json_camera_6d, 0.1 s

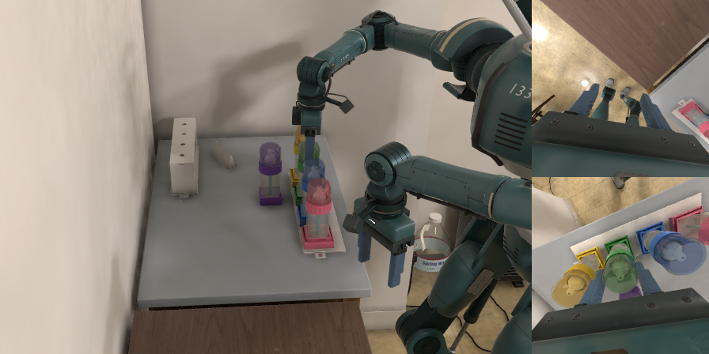R 106 -62 1716, -1 86 50, -7 50 -86, 52. L 199 159 1242, 1 86 51, -51 -43 74, 72. Base. Camera 962, 0 -86 -51
{"right": {"position": [0.106, -0.062, 1.716], "rotation": [0.998, 0.043, -0.051, -0.066, 0.503, -0.862], "gripper": 0.052}, "left": {"position": [0.199, 0.159, 1.242], "rotation": [-0.858, 0.266, -0.440, -0.514, -0.433, 0.740], "gripper": 0.072}, "base": [0.000, 0.000, 0.000]}

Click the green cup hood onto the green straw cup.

{"right": {"position": [0.107, -0.058, 1.719], "rotation": [0.998, 0.031, -0.057, -0.064, 0.505, -0.861], "gripper": 0.042}, "left": {"position": [0.198, 0.159, 1.243], "rotation": [-0.858, 0.267, -0.439, -0.514, -0.432, 0.741], "gripper": 0.072}, "base": [0.000, 0.000, 0.000]}
